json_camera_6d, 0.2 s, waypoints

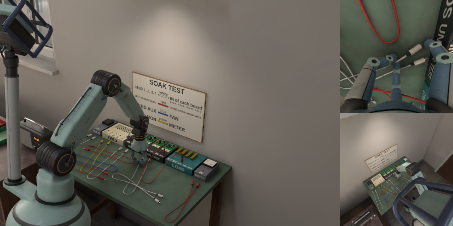R -161 266 1940, -3 89 45, 96 -11 27, 44, tips 0 -7 146, 64 37 147, -7 5 146. Base. Camera 1131, 3 -89 -45
{"arm": {"position": [-0.161, 0.266, 1.940], "rotation": [-0.290, -0.435, 0.853, 0.957, -0.108, 0.270], "gripper": 0.044, "thumb": [0.000, -0.007, 0.146], "index": [0.064, 0.037, 0.147], "middle": [-0.007, 0.005, 0.146]}, "base": [0.000, 0.000, 0.000]}

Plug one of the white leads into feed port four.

{"arm": {"position": [-0.162, 0.264, 1.939], "rotation": [-0.290, -0.486, 0.824, 0.954, -0.212, 0.211], "gripper": 0.041, "thumb": [0.000, -0.006, 0.145], "index": [0.064, 0.037, 0.146], "middle": [-0.006, 0.003, 0.145]}, "base": [0.000, 0.000, 0.000]}
